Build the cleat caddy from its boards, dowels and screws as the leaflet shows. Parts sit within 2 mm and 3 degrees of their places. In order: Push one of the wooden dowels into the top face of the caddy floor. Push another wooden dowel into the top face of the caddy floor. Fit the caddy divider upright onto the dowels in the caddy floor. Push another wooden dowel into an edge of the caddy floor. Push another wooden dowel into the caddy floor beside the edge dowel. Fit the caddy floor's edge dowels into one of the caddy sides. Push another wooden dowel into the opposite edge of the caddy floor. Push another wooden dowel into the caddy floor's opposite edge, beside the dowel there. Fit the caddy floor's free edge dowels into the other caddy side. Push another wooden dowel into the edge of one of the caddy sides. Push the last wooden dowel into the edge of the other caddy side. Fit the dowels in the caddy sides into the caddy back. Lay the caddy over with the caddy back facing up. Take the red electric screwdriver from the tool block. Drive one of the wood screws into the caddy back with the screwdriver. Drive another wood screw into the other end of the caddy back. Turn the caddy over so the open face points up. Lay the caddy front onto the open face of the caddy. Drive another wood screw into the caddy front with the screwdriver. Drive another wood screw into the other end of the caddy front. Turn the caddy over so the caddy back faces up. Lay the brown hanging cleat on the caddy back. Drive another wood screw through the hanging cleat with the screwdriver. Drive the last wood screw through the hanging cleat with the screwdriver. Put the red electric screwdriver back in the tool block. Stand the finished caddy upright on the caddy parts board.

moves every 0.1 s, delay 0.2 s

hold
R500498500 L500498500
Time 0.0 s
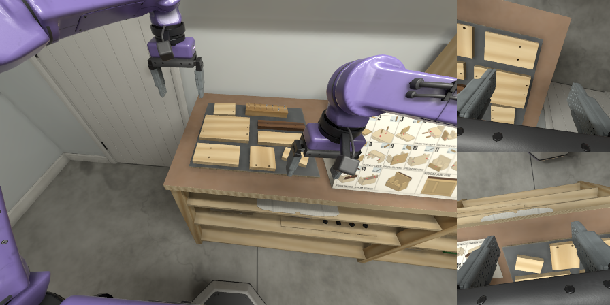C549 R550591311500600500400500508094e614532257 L470569362500600500400500508094e434519286 E504549

R500492500e500492500 L500492500e500492500
R500487500e500487500 L500487500e500487500
R500487500e500486500 L500487500e500485500
R500492499 L500492499
hold
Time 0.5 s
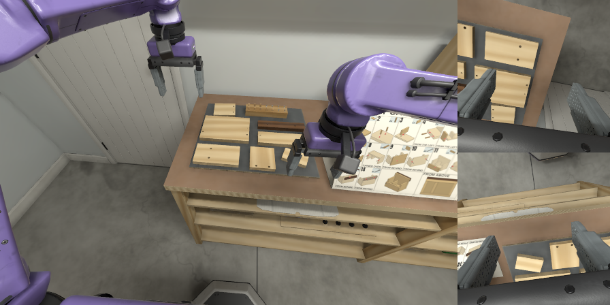C549 R550590311500600500400500508094e614531257 L470569362500600500400500508094e434518286 E504549

hold
hold
B503500501
B513500504
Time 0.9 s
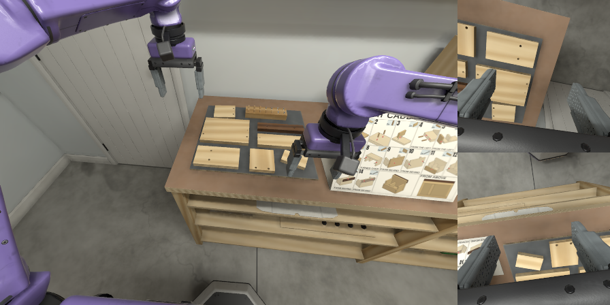C549 R550591311500600500400500508094e614532257 L470570362500600500400500508094e434519286 E504549

B529500509
B543501513
B552501516
B554501516
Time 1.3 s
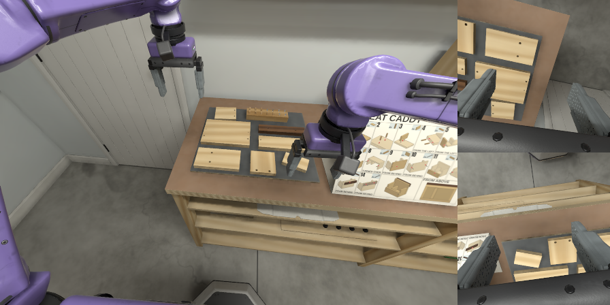C549 R550590312500600501400500508094e614532263 L470568362500600501400500508094e434519290 E504549

B549501513
B537500510
B521500505
B507500508
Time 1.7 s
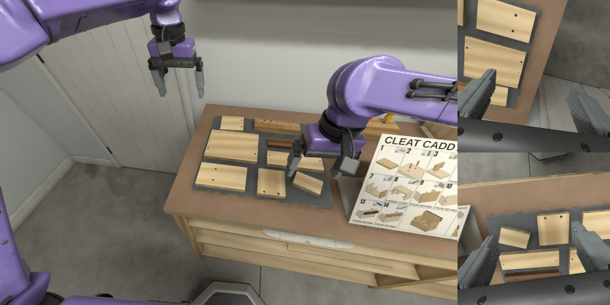C550 R550591311500600499400500508094e614531257 L470570362500600499400500508094e434519285 E504549

B500500522
R499498497 L498498496 B499500539
R497500501 B499500551
B500500551
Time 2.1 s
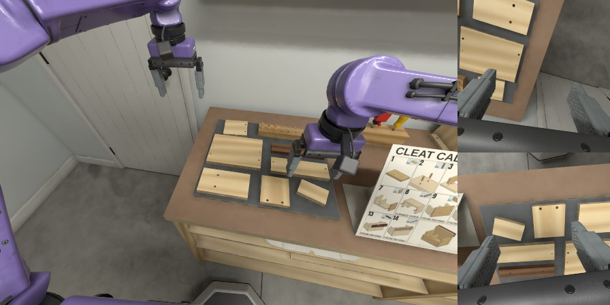C549 R549591312500600500400500508094e612532260 L470569362500600500400500508094e432519285 E504549

B500500540
B500500521
hold
R504499497 L504498498
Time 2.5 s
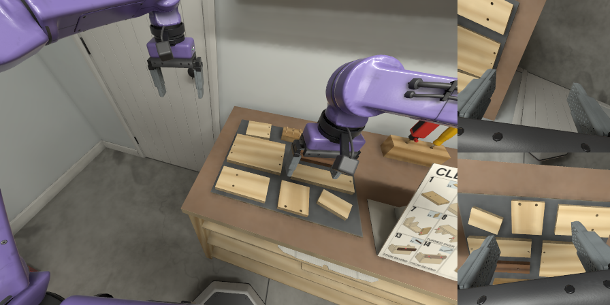C549 R550591311500600500400500508094e614531257 L470570362500600500400500508094e435519285 E504549

R502500499
hold
hold
hold
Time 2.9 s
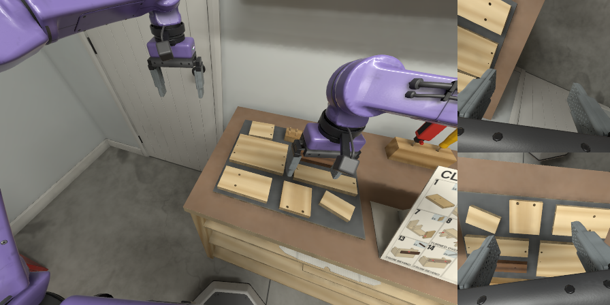C549 R550591311500600500400500508094e613532257 L469569362500600500400500508094e434519286 E504549

hold
hold
hold
hold
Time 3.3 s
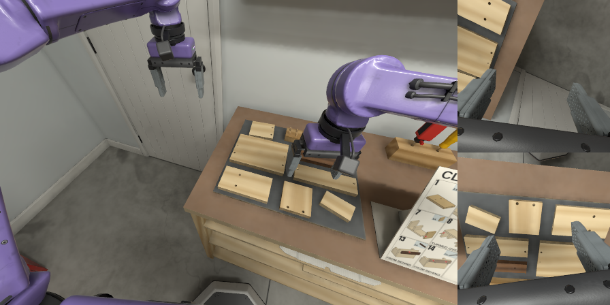C549 R550591311500600500400500508094e614532257 L470569362500600500400500508094e434519286 E504549

hold
L500500500
hold
E495498
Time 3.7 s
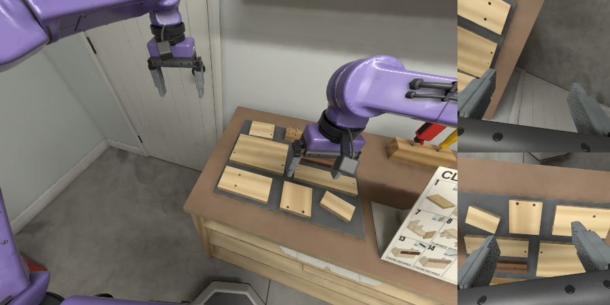C549 R550591311500600500400500508094e614532257 L470569362500600500400500508094e434519286 E504549

E475492
E448484
E428478
E428478
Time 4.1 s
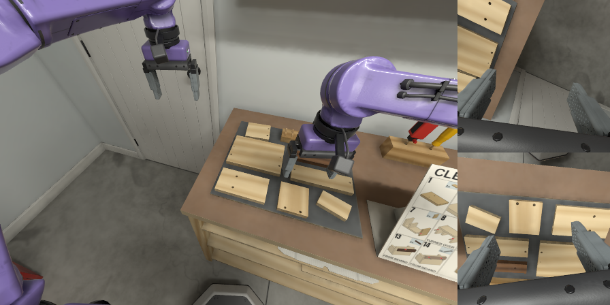C548 R543591315500600500400500500094e611532266 L459570359500600500400500500094e430519280 E499548

E449484
hold
hold
hold
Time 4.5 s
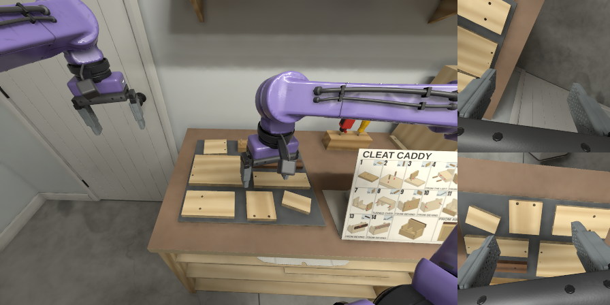C543 R521593322500600500403500475094e599534291 L429571344500600500403500475094e420521261 E485543

hold
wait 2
R499504510501493502460 L502503500500501500460
R497508522502484503460 L504507501501503500460
R494513537504470506460 L507511503502507500460
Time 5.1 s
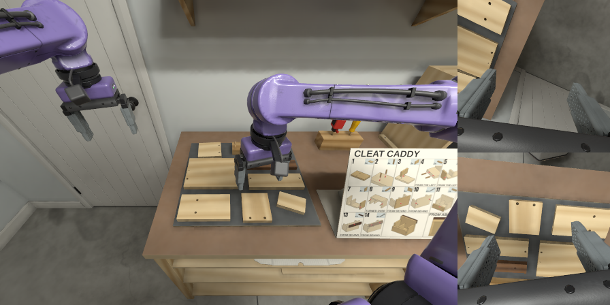C543 R520593323500600500404500473079e598534293 L428572343500600500403500474094e420521260 E485543

R493516548506458508465 L509514505503511499500
R492518555509449508500e503535524 L511518505504515499500
R492518559513444507500e502538524 L513522506504518499460
R492518561516442505500e499536523 L515525506505520499480
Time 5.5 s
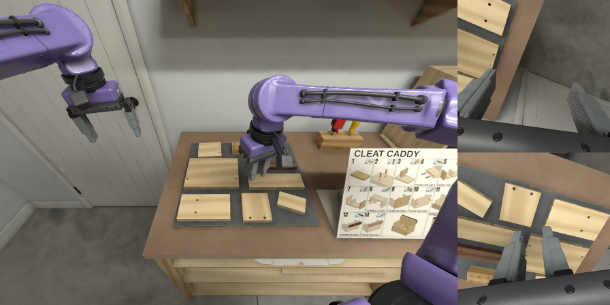C543 R518597333493600503417496444019e599542299 L430575344500600502402501482067e419521260 E485543

R492519564519442503500e496534521 L517527507505521498500
R492520566521443501500e493531520 L518529507506522498500
R492521568522444498500e489528519 L518530507506522498500
R492522568524444495500e486528519 L519530507506522498500
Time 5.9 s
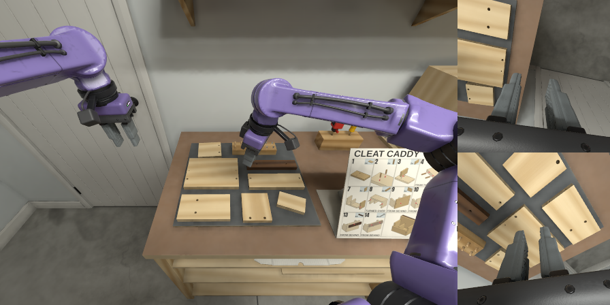C543 R516603353483598511466505406019e598552306 L435583346503600507400503504034e416523260 E485543

R493522568525445493500e483527519 L519530507506521499500
R493523568526445490500e481526518 L519529507506521499500
R493523567527446487500e478526518 L519529507505520499500
R493524565527447484500 L519529507505520498500
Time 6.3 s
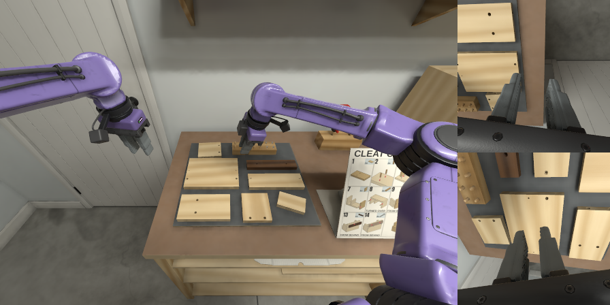C543 R513610374477595523526528408019e592561312 L441593348507599512404503527034e413526262 E485543

R493525563527448482500 L518528507505520498500
R494525560527450479500 L516525506505519498500
R494525557527450477500 L514522505505518499500
R494527554526451475500e468523512 L513520504505517499500
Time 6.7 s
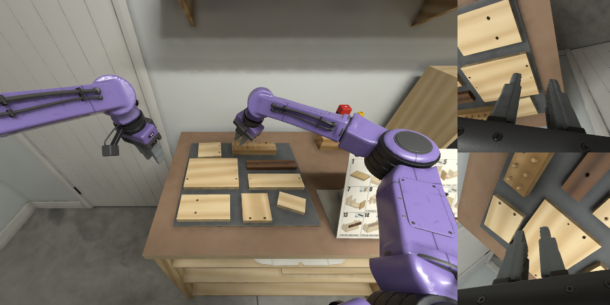C543 R511618395477591535576539448019e584568318 L447602350511598515413503548034e411530266 E485543

R495529552525453473500e467525510 L512518504504515499500
R495530547522458474500 L510516503504513499500
R496529541519465477500 L509513503503511499500
R497528531514475483500 L507511502502508499500
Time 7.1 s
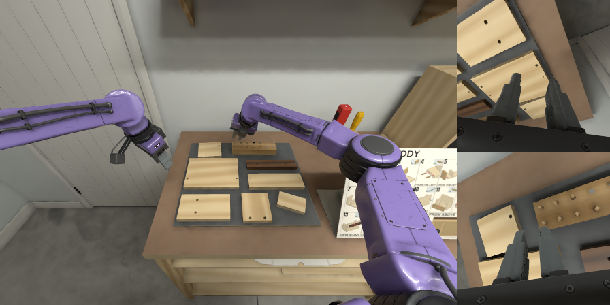C543 R510626412479586547598522505019e573575322 L451608352515597517423501564034e410533268 E485543

R498525521509485490500 L506509502501506499500
R499517512505493495500 L504506501
hold
hold
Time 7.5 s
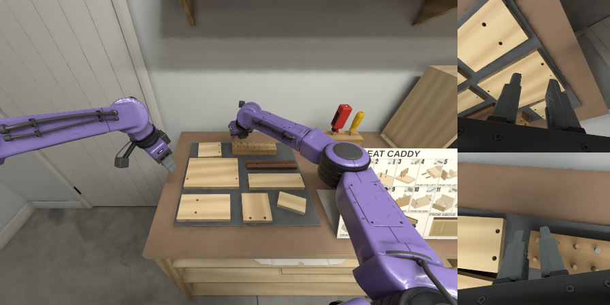C543 R509635422481583553594501533019e565580323 L453612353518597518429500571034e409536270 E485543

R500501500
hold
hold
R499508500
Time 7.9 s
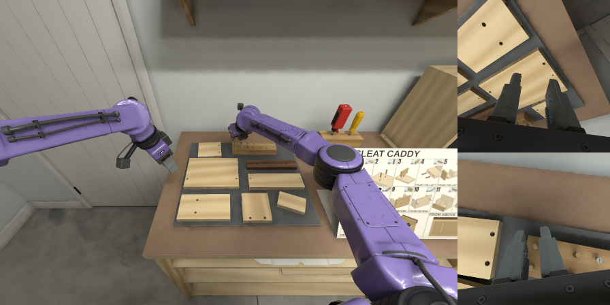C543 R509636422481582554594500534019e564581323 L453612353518597518430500571034e409536270 E485543

R498515499
R498518499
R498515500
R499510500
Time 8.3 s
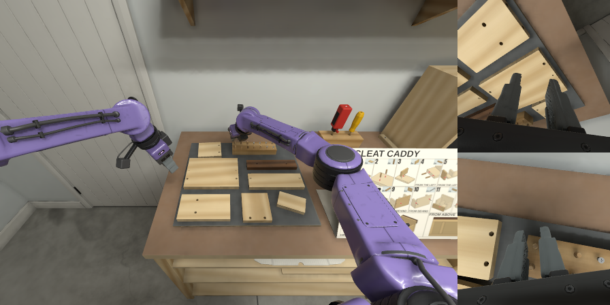C543 R509639422481582554594500534019e564582323 L453612353518597518430500571034e409536270 E485543

hold
hold
hold
hold
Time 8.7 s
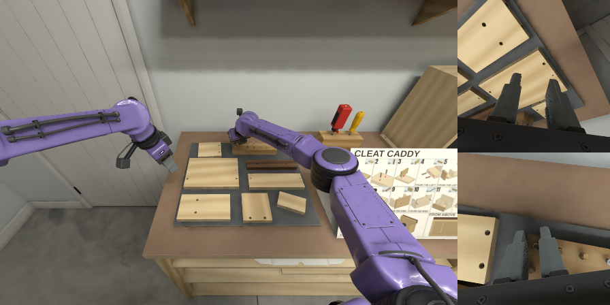C543 R508642422481582554594500534019e563583323 L453612353518597518430500571034e409536270 E485543

R500499500500500500481
hold
hold
hold
hold
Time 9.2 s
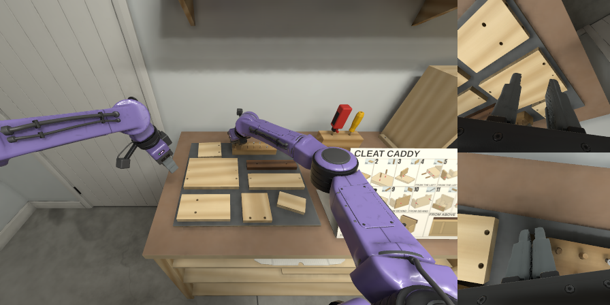C543 R508642422481582554594500534006e563583323 L453612353518597518430500571034e409536270 E485543

hold
hold
hold
R500493500
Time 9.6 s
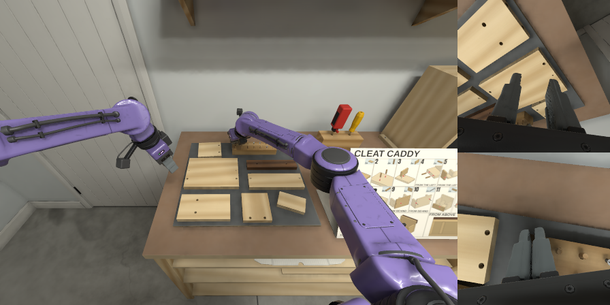C543 R508642422481582554594500534006e563583323 L453612353518597518430500571034e409536270 E485543

R500480500
R495468491500497500500e515488498
R487461474500492500500
R478462455500486500500
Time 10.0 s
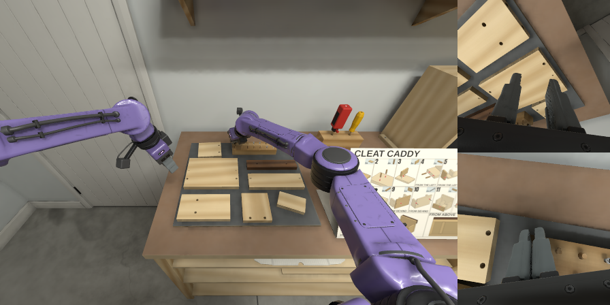C543 R508639422481582554594500534006e564581323 L453612353518597518430500571034e409536270 E485543

R471469440500480500500
R466477430499477500500e536487492
R463486425499475500500e531494492
R462492423499475500500e524497493
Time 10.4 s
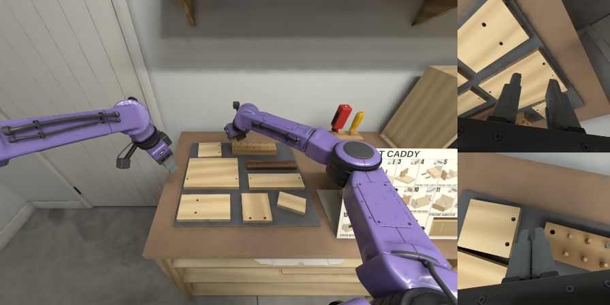C543 R501628409473581551588499547006e576575321 L453612353518597518430500571034e409536270 E485543

R461497423499475500500e518498494
R462502422499476500500e512500496
R462507422499476500500e506502498
R463512422499475500500e504506499
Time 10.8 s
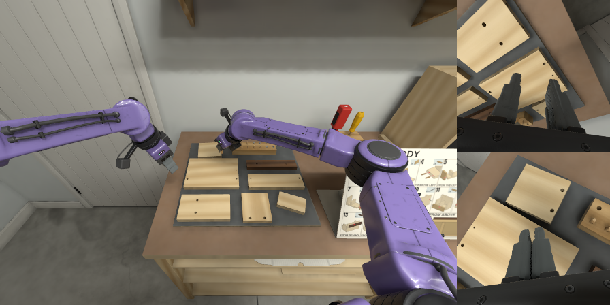C543 R489625386461582542572499569006e583574319 L453612353518597518430500571034e409536270 E485543

R463517423499475500500e498508501
R466521428499476500500e495510503
R470525436499478500500e491512503
R476528450499482500500e491514503
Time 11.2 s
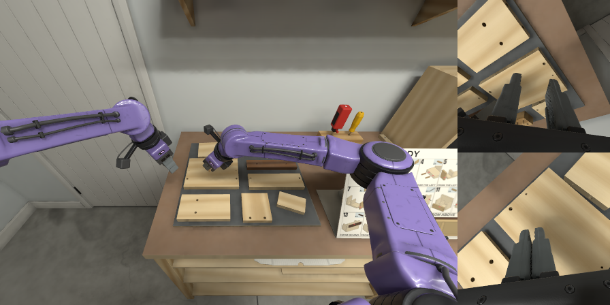C543 R478629362451582530552499585006e583577319 L453613353518597518430500571034e409536270 E485543

R484528466e493515502
R491523480500494500500
R496514490
hold
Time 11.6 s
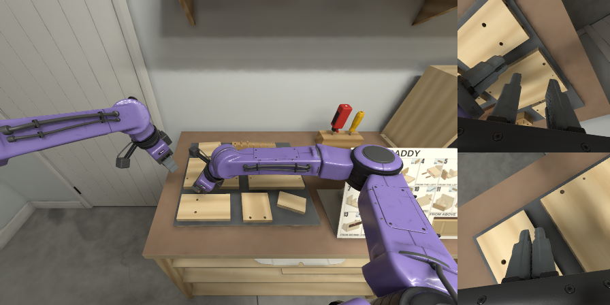C543 R470638346447582520535500594006e581580319 L453612353518597518430500571034e409536270 E485543

hold
hold
hold
R499502500
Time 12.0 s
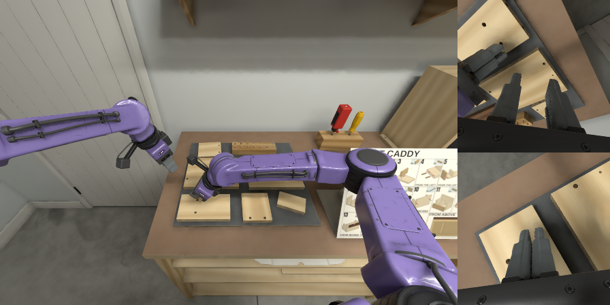C543 R469640345447582520534500594006e581581319 L453612353518597518430500571034e409536270 E485543

R498505500
R498508500
R499509500500500501500
R500509500
R500509500
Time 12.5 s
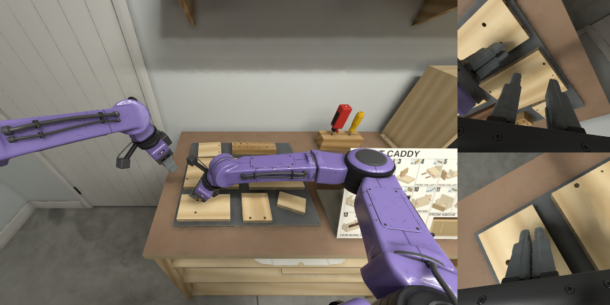C543 R469641345447582520534500594006e580582320 L453612353518597518430500571034e409536270 E485543

R500507500
hold
hold
R500507500
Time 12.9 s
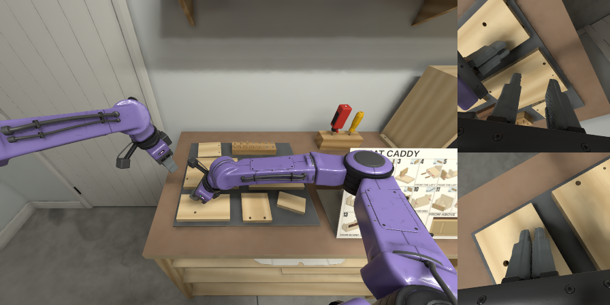C543 R469643345446582520534500594006e580583320 L453612353518597518430500571034e409536270 E485543

R500511500
R500514500
R500516500
R500515500499500499500
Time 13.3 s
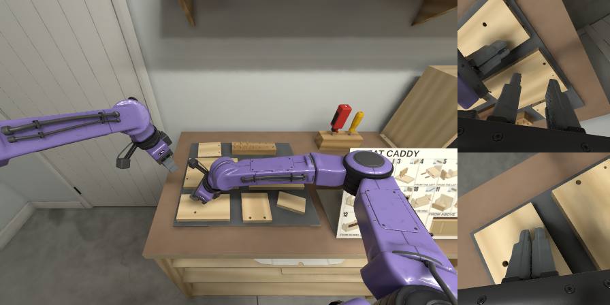C543 R469644345445581520534500594006e580583320 L453612353518597518430500571034e409536270 E485543

hold
L500501502500500500500
hold
hold
hold
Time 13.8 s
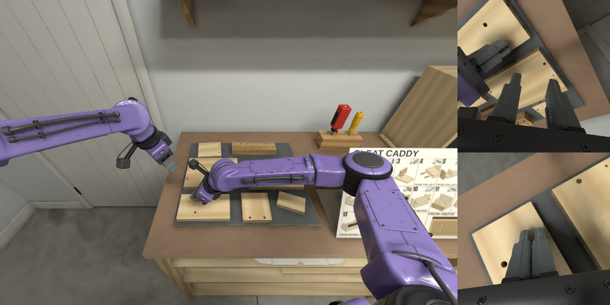C543 R469645345445581521534499594006e580584320 L453612353518597518430500571034e409536271 E485543

R500505500499500498513
R501498500
R501491501e501496500
R502479505499501499500
R512471518495504497500 L500499499
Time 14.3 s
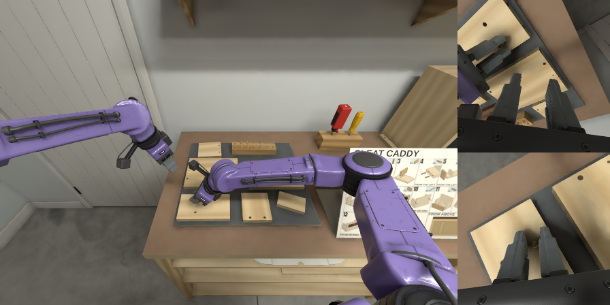C543 R469645345446582520534500594019e580583319 L454612353518597518430500571034e409536270 E485543

R523467535491509494500
R533467552487515492500e501479500 Le500500500
R538471561486519491500e497481501 Le500500499
R541477566488521491500e493486502
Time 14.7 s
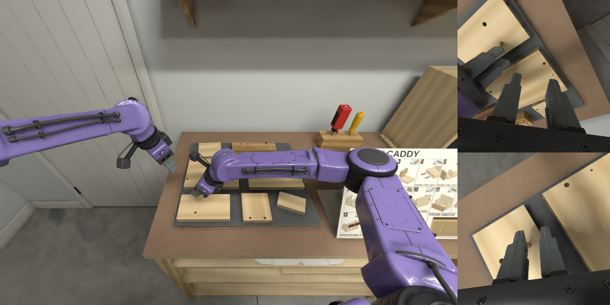C543 R473637352450585518540504592019e581578320 L453612353518597518430500571034e409536270 E485543

R542481569491522492500 Le498502500
R544486571495523494500
R544491572499524495500
R544495574503525497500
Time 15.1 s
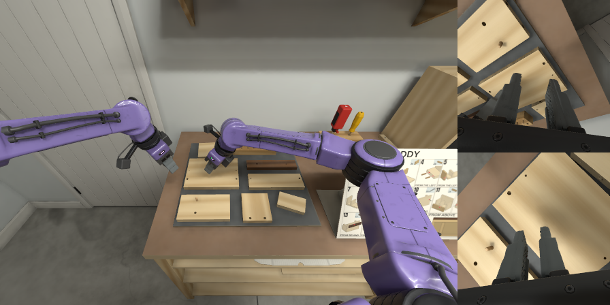C543 R488629375464592517563511577019e579574320 L453613353518597518430500571034e409536270 E485543

R544499575506526498500
R544503575510527500500
R543508574514526501500
R539513568517524502500e493513502
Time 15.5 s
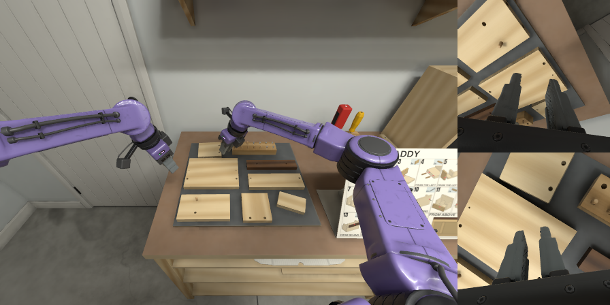C543 R500628395471592527579507560019e575573321 L453612353518597518430500571034e409536270 E485543

R534517560518521503500e494515502
R525520545514514502500
R517521530510508501500
R509516516
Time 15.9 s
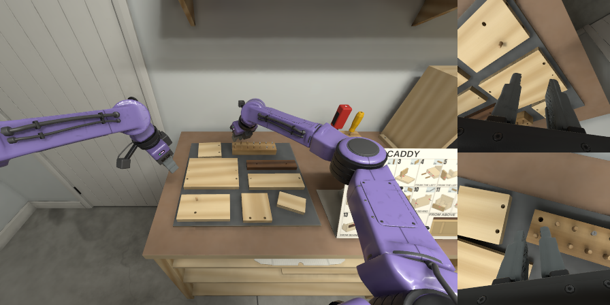C543 R513632416479585548592502538019e572577322 L453612353518597518430500571034e409536270 E485543

hold
hold
hold
hold
